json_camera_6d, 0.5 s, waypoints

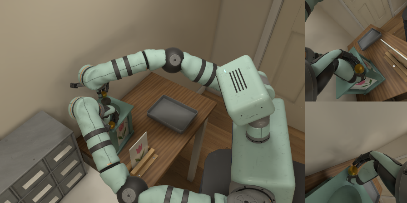R -204 -32 1124, 0 69 72, 18 -71 68, 34, tips 13 16 105, 20 63 105, 5 63 105. L -155 86 1012, 0 69 73, -44 65 -62, 34, tips 12 -16 105, 21 -63 105, 6 -63 105. Base. Camera 990, 0 -69 -72
{"right": {"position": [-0.204, -0.032, 1.124], "rotation": [-0.984, -0.130, 0.123, 0.179, -0.711, 0.681], "gripper": 0.034, "thumb": [0.013, 0.016, 0.105], "index": [0.020, 0.063, 0.105], "middle": [0.005, 0.063, 0.105]}, "left": {"position": [-0.155, 0.086, 1.012], "rotation": [0.898, 0.318, -0.305, -0.440, 0.652, -0.617], "gripper": 0.034, "thumb": [0.012, -0.016, 0.105], "index": [0.021, -0.063, 0.105], "middle": [0.006, -0.063, 0.105]}, "base": [0.000, 0.000, 0.000]}

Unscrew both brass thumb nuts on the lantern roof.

{"right": {"position": [-0.204, -0.032, 1.124], "rotation": [-0.984, -0.129, 0.123, 0.179, -0.711, 0.681], "gripper": 0.008, "thumb": [0.013, 0.031, 0.103], "index": [0.019, 0.054, 0.104], "middle": [0.005, 0.055, 0.104]}, "left": {"position": [-0.155, 0.086, 1.012], "rotation": [0.898, 0.317, -0.305, -0.440, 0.652, -0.617], "gripper": 0.008, "thumb": [0.012, -0.026, 0.105], "index": [0.020, -0.058, 0.105], "middle": [0.005, -0.057, 0.106]}, "base": [0.000, 0.000, 0.000]}
